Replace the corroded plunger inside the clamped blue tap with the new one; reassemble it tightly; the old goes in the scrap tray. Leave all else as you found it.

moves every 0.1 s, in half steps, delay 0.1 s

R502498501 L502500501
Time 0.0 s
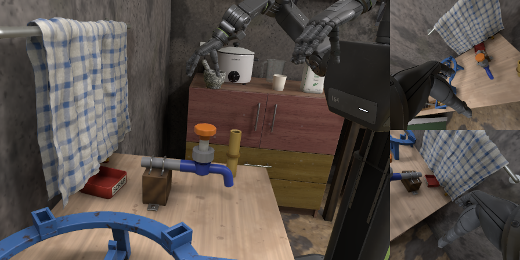C522 R512542487500600500403500475081t513490603i518589604m503590605r489590602l476588586e579479551 L566516400500600500597500525081t513510603i518411604m503411605r489410602l476412586e649471359

R502492501 L502494501
R502478499e499482498 L502480499e498482501
R502460499e499464498 L502460499e498464501
R502446499e499448498 L504444499e498450501
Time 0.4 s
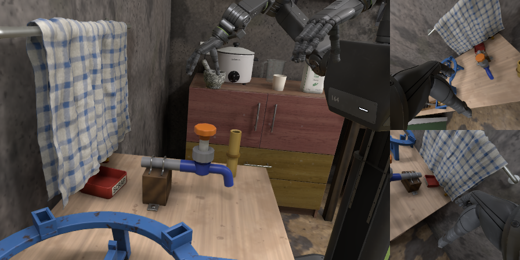C522 R512541487500600500403500475081t513490603i518589604m503590605r489590602l476588586e579478551 L566514400500600500597500525081t513510603i518411604m503411605r489410602l476412586e649471359

R504440501e499444498 L504438501e498444501
R504444501e498444499 L504444501e498444501
R502458501e496454499 L502458501e498452499
hold
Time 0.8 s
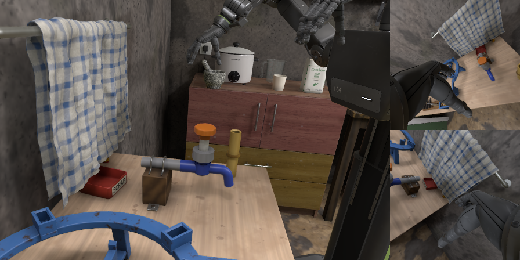C522 R512531487500600500403500475081t513490603i518589604m503590605r489590602l476588586e579468551 L566505400500600500597500525081t513510603i518411604m503411605r489410602l476412586e649460359

hold
R502496499
hold
hold
hold
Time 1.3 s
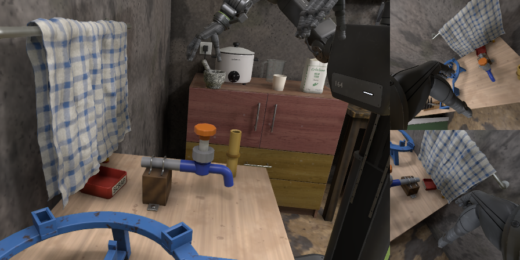C522 R512530487500600500403500475081t513490603i518589604m503590605r489590602l476588586e579466551 L566503400500600500597500525081t513510603i518411604m503411605r489410602l476412586e649459359

hold
R502498501
R504498505496506499500
R504494513486516496500e510500512
R505490526472528489500e521498521
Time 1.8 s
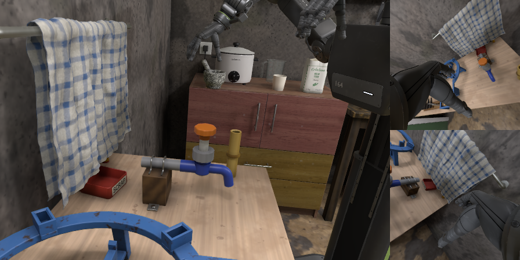C522 R512530487501600498403500477081t513490603i518589604m503590605r489590602l476588586e580466552 L566503400500600500597500525081t513510603i518411604m503411605r489410602l476412586e649459359

R506486538458544483500e531500535
R508482550442560477500e542504546
R510476557425576471500e554510558
R510470564407588464500e563518568
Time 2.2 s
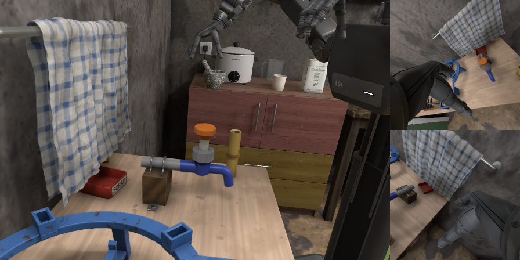C522 R513527493507595468401509505081t513490603i518589604m503590605r489590602l476588586e586467559 L566503400500600500597500525081t513510603i518411604m503411605r489410602l476412586e649459358

R507464569390600456500e569528574
R504460572373610446500e572542579
R498460575355618435500e573558581
R493462577339622423500e570576580
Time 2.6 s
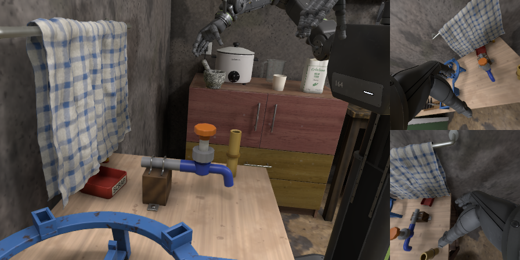C522 R513520502492553416423550539081t513490603i518589604m503590605r489590602l476588586e598473571 L566503400500600500597500525081t513510603i518411604m503411605r489410602l476412586e649459358

R486472577325622410500e563592576
R481486574313618395500e548608568
R476510563302612381500e533622559
R475536542294600367500e511628545
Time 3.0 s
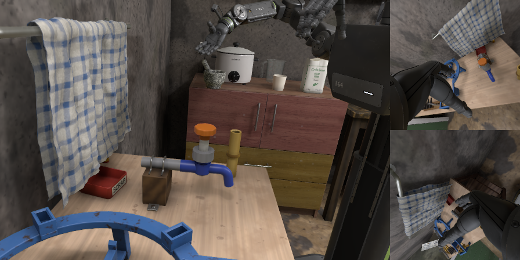C522 R509514515439481423481598491081t513490603i518589604m503590605r489590602l476588586e607489583 L566503400500600500597500525081t513510603i518411604m503411605r489410602l476412586e649459358

R476564511290586353500e488636530
R480584472294570344500e464630514
R484592430306556341500e441618496
R491588393323544344500e422602480
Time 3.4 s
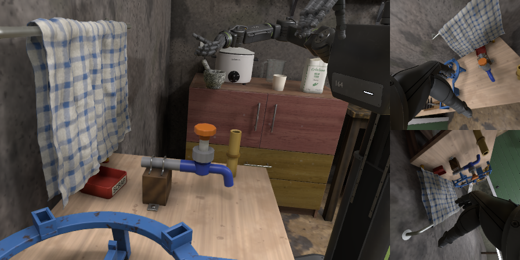C522 R503526516402495483515527405081t513490603i518589604m503590605r489590602l476588586e603509587 L566503400500600500597500525081t513510603i518411604m503411605r489410602l476412586e649459359

R498574368348536352500e407586466
R508556350376530362500e398558454
R520542343404526373500e391520443
R536532347430524383500e390492433
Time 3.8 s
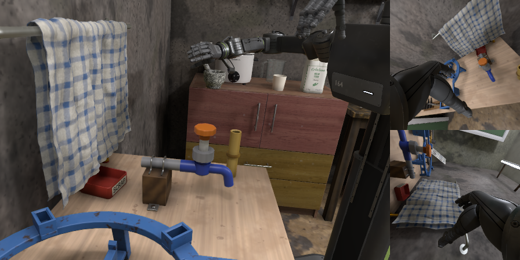C522 R503538494420557480485450415081t513490603i518589604m503590605r489590602l476588586e588521580 L566503400500600500597500525081t513510603i518411604m503411605r489410602l476412586e649459359

R548526360453526393500e396464432
R559526377472526400500e408448430 Le498500501
R564524403489530410500e420434429
R565524430503532420500e432424430
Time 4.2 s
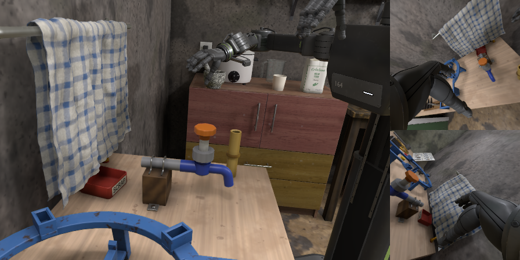C522 R512544473459587473444453432081t513490603i518589604m503590605r489590602l476588586e573515570 L566503400500600500597500525081t513510603i518411604m503411605r489410602l476412586e649459359

R564522455512536432500e449414437
R558520477517538443500e463412442
R551514496522538454500e473418447
R541510511523538464500e483424455
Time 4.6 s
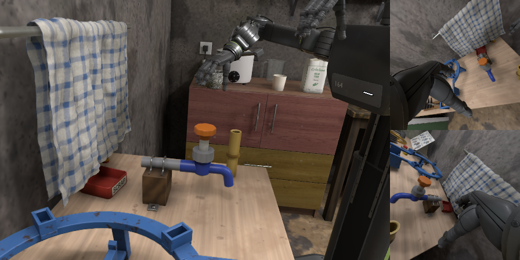C522 R522548468487598485420481444081t513490603i518589604m503590605r489590602l476588586e566502561 L566503400500600500597500525081t513510603i518411604m503411605r489410602l476412586e649459359

R532506518522534473500e491432461
R525504522520530482500e497440468
R518500520515524487500e499456475
R513498515512516492500e499470482
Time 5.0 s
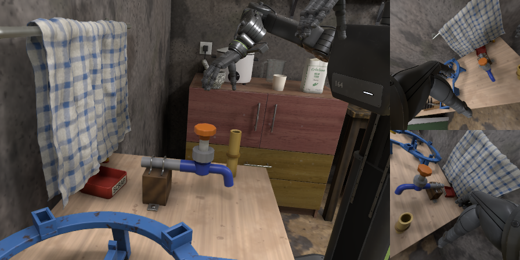C522 R526549471498600497410497457081t513490603i518589604m503590605r489590602l476588586e565492556 L566503400500600500597500525081t513510603i518411604m503411605r489410602l476412586e649459359

hold
hold
hold
hold
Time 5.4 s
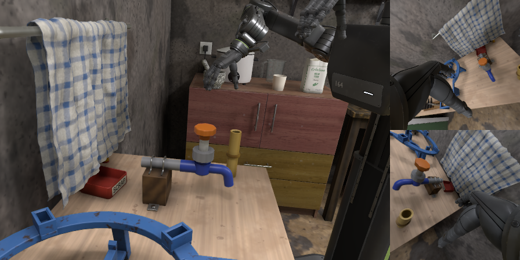C522 R527549472500600500408500461081t513490603i518589604m503590605r489590602l476588586e565490554 L566503400500600500597500525081t513510603i518411604m503411605r489410602l476412586e649459359

hold
hold
R504498501
hold
R504498501
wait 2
B500499502
B500495508
B500488519
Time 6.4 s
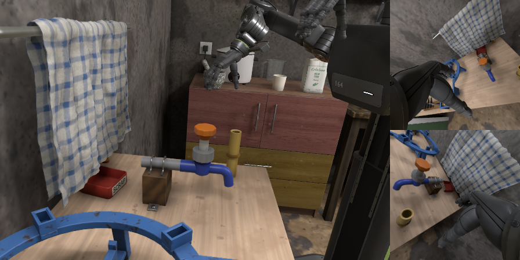C522 R527549471500600500408500460081t513490603i518589604m503590605r489590602l476588586e564490554 L566503399500600500597500526081t513510603i518411604m503411605r489410602l476412586e650459359

B499480531
B499473542
B500467551
B501461560
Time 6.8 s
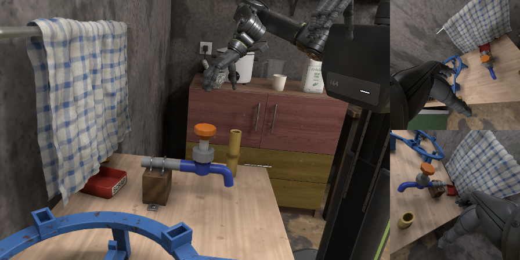C522 R525549467500600500414500449081t513490603i518589604m503590605r489590602l476588586e551490554 L572503400500600500593500537081t513510603i518411604m503411605r489410602l476412586e659459370

B501457567
B501454573
B501451577
B501449579
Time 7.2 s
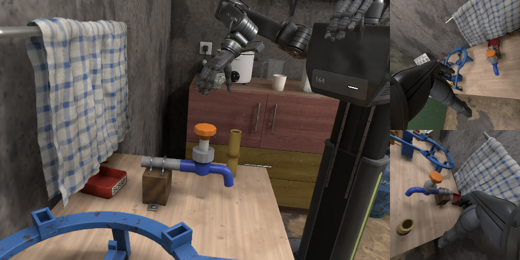C522 R522549459500600500425500434081t513490603i518589604m503590605r489590602l476588586e535490550 L580503402500600500584500554081t513510603i518411604m503411605r489410602l476412586e670459385

B501449579
B501450578
B501452576
B501455571
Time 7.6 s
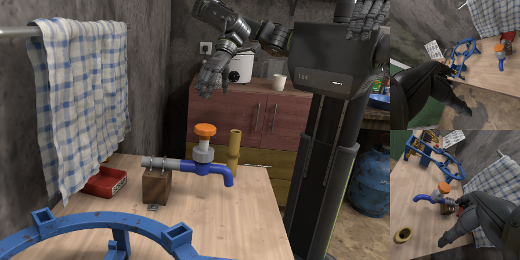C522 R520549448500600500444500417081t513490603i518589604m503590605r489590602l476588586e507490537 L591503408500600500567500574081t513510603i518411604m503411605r489410602l476412586e684459418

B501459565
B500464557
B500470548
B500476538
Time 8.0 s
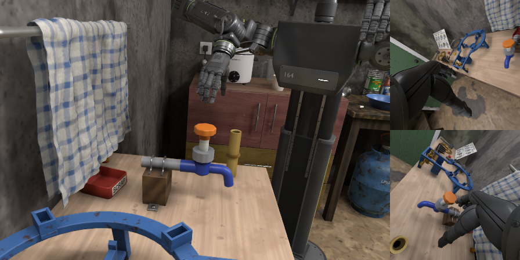C522 R520549441500600500458500409081t513490603i518589604m503590605r489590602l476588586e495490528 L597503413500600500555500584081t513510603i518411604m503411605r489410602l476412586e687459435

B499483527
B499490515
hold
hold
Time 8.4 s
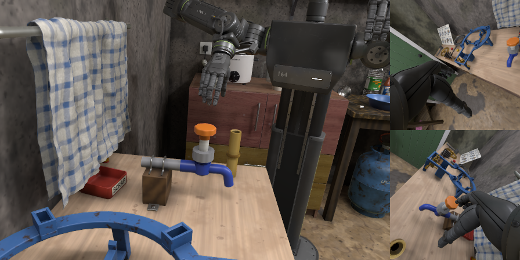C522 R521549438500600500465500406081t513490603i518589604m503590605r489590602l476588586e488490521 L599503415500600500549500587081t513510603i518411604m503411605r489410602l476412586e687459446

hold
R502498501
hold
hold
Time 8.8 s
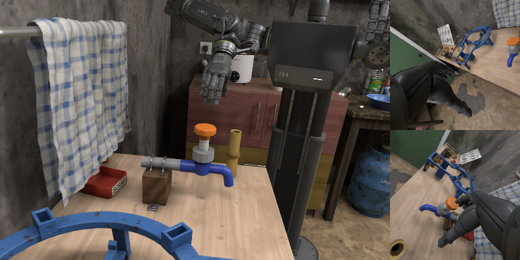C522 R521549438500600500464500407081t513490603i518589604m503590605r489590602l476588586e488490522 L600503415500600500549500587081t513510603i518411604m503411605r489410602l476412586e687459446

hold
Rr500496501
Ri501500500m501500500r500476499l501487505
Ri502500500r501449481l504461502
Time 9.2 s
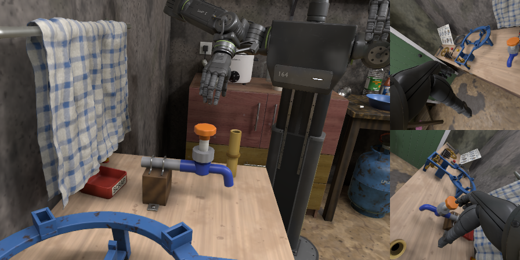C522 R521549438500600500464500407081t513490603i518589604m504590605r489582603l477585587e488490522 L600503415500600500549500587081t513510603i518411604m503411605r489410602l476412586e687459446

Rm502500500r502451459l506447481
Rr503472456l505461461
Rl503484465
Rl501499483
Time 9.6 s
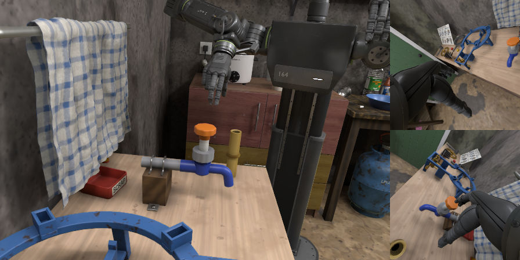C522 R521549438500600500464500407081t513489603i520589604m505590605r491534558l482532556e488490522 L600503415500600500549500587081t513510603i518411604m503411605r489410602l476412586e687459446

hold
R499500496t500504501i500493501m500496500l500501497
R493504481t500505501i500492501m500495500
R483510461m500495500
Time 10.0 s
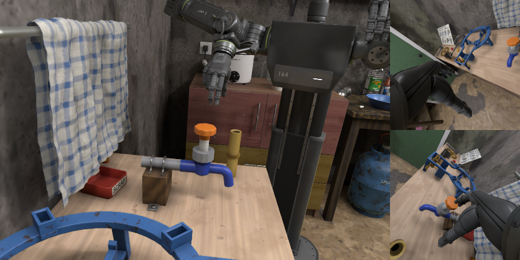C522 R521549437500600500465500407079t513493604i520583605m505586605r491534556l482533551e488490521 L600503415500600500549500587081t513510603i518411604m503411605r489410602l476412586e687459446

R473516435t500505500m500495500
R467518420t500508501i500497500r500500499
R467518418t500502500i501500500m500499500e515510442
R470516430i500501500m500499500e515506450
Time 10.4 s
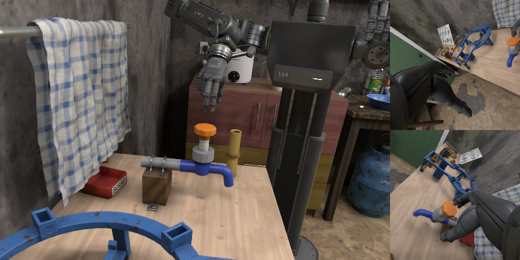C522 R517552427500600501464501407069t513499605i520580605m505582605r491534555l482533550e489491516 L600503415500600500549500587081t513510603i518411604m503411605r489410602l476412586e687459446

R477512448t500498500
R486506464
R492504479
R494502487
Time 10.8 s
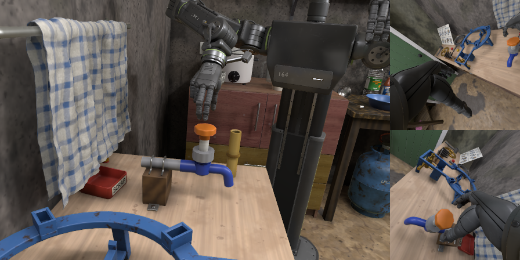C522 R513554418500600500464500407072t513497605i520581605m505581605r491534555l482533550e491492508 L600503415500600500549500587081t513510603i518411604m503411605r489410602l476412586e687459446

hold
hold
hold
hold
R501512502
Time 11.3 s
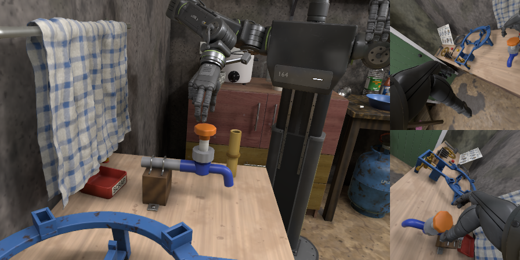C522 R513554417500600500465500407072t513497605i520581605m505581605r491534555l482533550e491492507 L600503415500600500549500587081t513510603i518411604m503411605r489410602l476412586e687459446

R500528500
R500542500
R500548500
R501542502
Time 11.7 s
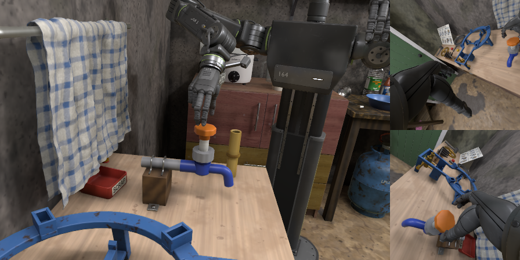C522 R512557417500600500464500407072t513497605i520581605m505581605r491534555l482533550e491494506 L600503415500600500549500587081t513510603i518411604m503411605r489410602l476412586e687459446

R501534502
R501522502
R501514502
hold
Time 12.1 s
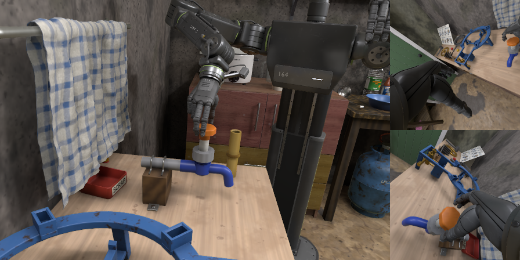C522 R512564417500600500465500406072t513497605i520581605m505581605r491534555l482533550e491497505 L600503415500600500549500587081t513510603i518411604m503411605r489410602l476412586e687459446

hold
hold
hold
Rt500504500i500495500m500495500
hold
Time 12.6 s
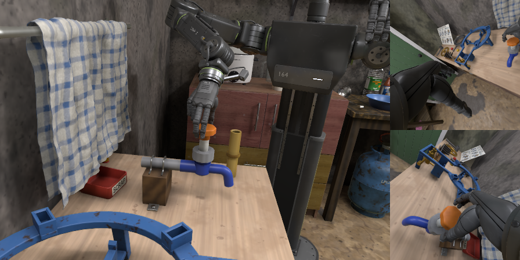C522 R512565417500600500464500407069t513498605i520580605m505580605r491534555l482533550e491498505 L600503415500600500549500587081t513510603i518411604m503411605r489410602l476412586e687459446

Ri500495500m500495500
Rt500503500i500495500m500495500
Rt500504500i500495500m500495500
Ri500495500m500495500
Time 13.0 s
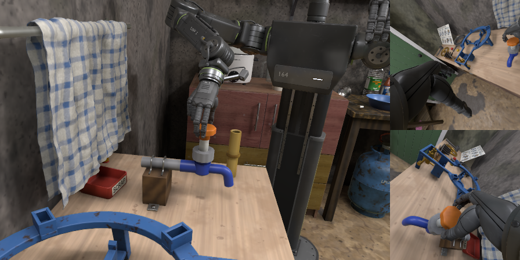C522 R512565417500600500464500407058t513503605i520573605m505573605r491534555l482533550e491498505 L600503415500600500549500587081t513510603i518411604m503411605r489410602l476412586e687459446

Rt500503500i500495500m500495500
Rt500503500i500495500m500495500
Rt500504500i501500500m500495500
R501500504t500499500m500499500
Rt500517498i499491499m500492498r500500499l501500499
R501498504t502535492i498482497m500483495r500500498l501500498
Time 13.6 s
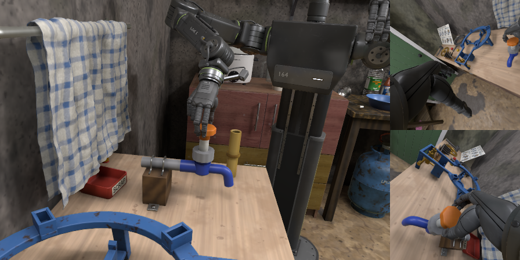C522 R512565417500600500464500407050t513507605i520569605m505569605r491534555l482533550e491498505 L600503415500600500549500587081t513510603i518411604m503411605r489410602l476412586e687459446

R501490504t504546485i498475495m499476492r500500497
R501480502l500500498
R502474501t505546483i498473493m499474491r500500498l500500498e504482501
R502468501r500500498
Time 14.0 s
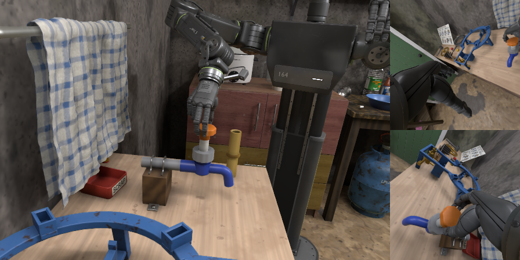C522 R512563417500600500465500407047t513508605i521568605m504568605r491533552l482533547e491497506 L600504415500600500549500587081t513510603i518411604m503411605r489410602l476412586e687459446

R503476503r500500498l501501498
R501482502
Rt504547482i496475494r500500498l500500498
hold
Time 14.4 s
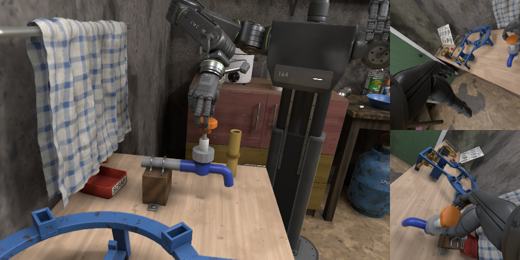C522 R512560417500600500464500407047t513508605i521567605m504567605r492533550l482534545e491495506 L600503415500600500549500587081t513510603i518411604m503411605r489410602l476412586e687459446

hold
Rr500501499l500501499
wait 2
R504480501t503544484i498475494m501477492r500501499l500501499
R509466495500502500500t502540488i499478496m501479494
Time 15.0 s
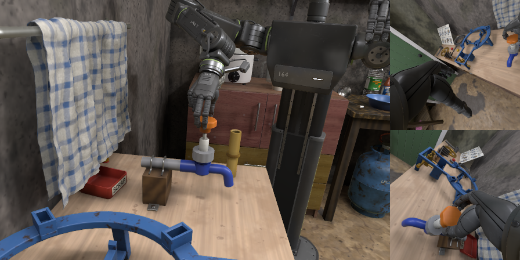C522 R512559417500600500464500407047t513508605i519568605m504567605r492534548l482535544e491495506 L600503415500600500549500587081t513510603i518411604m503411605r489410602l476412586e687459446

R530470475500506500500t501536490i499480496m501481495r500501499
R551488452500510500500t501534491i499481496m501482495r500501499
R566528438500512500500t501532492i498482497m501483495e548508412
R569564435500512500500t502531493i498484497e552526404
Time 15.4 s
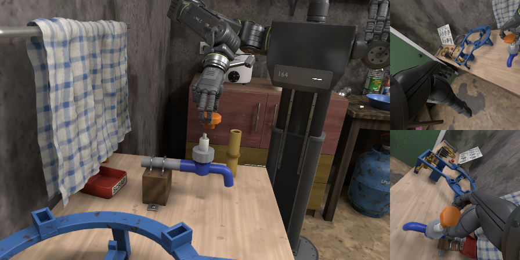C522 R517556412500600500461500408047t512508605i521567605m505568605r492535547l481535543e495493499 L600503415500600500549500587081t513510603i518411604m503411605r489410602l476412586e687459446

R564594438500512500500t503530494m500484496r500501500e553548406
R559608444498512501500e554558412
R556616449498510501500t503529494i498485497m499485496
R557618451498510501500
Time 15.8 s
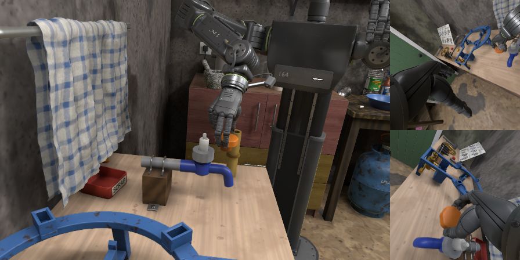C522 R527570402500600501455501411048t512507604i521567605m506567605r492536547l481535543e504501484 L600504415500600500549500587081t513510603i518411604m503411605r489410602l476412586e687459446

R557618451498510501500t503529495i498486498
R555618451498510501500e566604438 Le499500498
R546622458498508501500
R536622467498508499500
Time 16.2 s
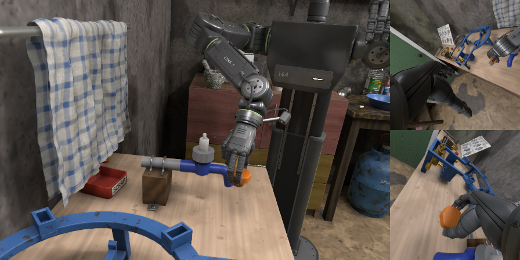C522 R534586394500600501451501413048t512507604i521567605m505567605r492536547l481535543e511511476 L600503415500600500549500587081t513510603i518411604m503411605r489410602l476412586e687459446

R524612481
R512596492
R504572501
R501550504
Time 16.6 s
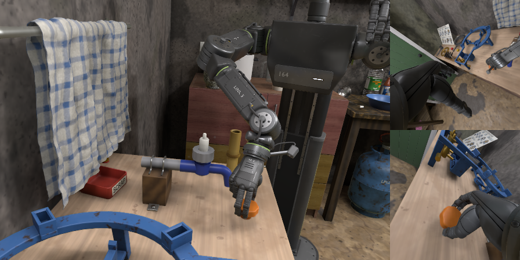C522 R539606390501600501448501415048t513507605i521567605m505567605r492536547l481535543e521528470 L600503415500600500549500587081t513510603i518411604m503411605r489410602l476412586e687459446

R499532504
R499520502
hold
R499504502
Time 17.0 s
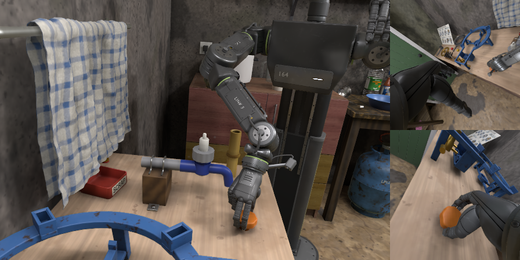C522 R539611390500600500448500415048t513507605i521567605m505567605r492536547l481535543e522531470 L600503415500600500549500587081t513510603i518411604m503411605r489410602l476412586e687459446

hold
hold
Rt503522497i498489499m500490498
Rt501508500i499496500m500496500
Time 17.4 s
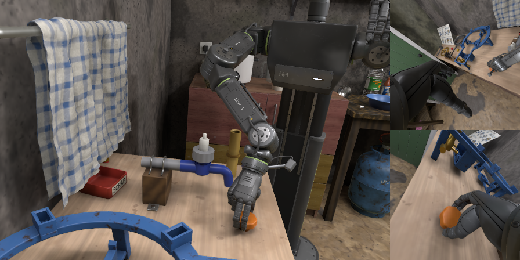C522 R539611390500600500448500415048t513507605i521567605m505567605r492536547l481535543e522531470 L600503415500600500549500587081t513510603i518411604m503411605r489410602l476412586e687459446

Rt500499500i500501500m500501500
Rm500501500
Rt500499500i500502500m500502500
R501496504t500498500i500502500m500502500
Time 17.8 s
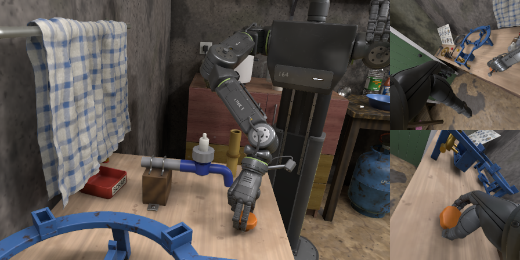C522 R539612390500600500448500415052t513504604i520569605m505569605r492536547l481535543e522532470 L600504415500600500549500587081t513510603i518411604m503411605r489410602l476412586e687459446

R501480504t500496500i500506500m500506500r500499501l500499501e499482496
R499458504t500492500i500510500m500510500r500500503l500500502
R499436502t500494500i500510500m500510500r500498505l500499503
R495420505500504500500t500497500r500499503l501498503
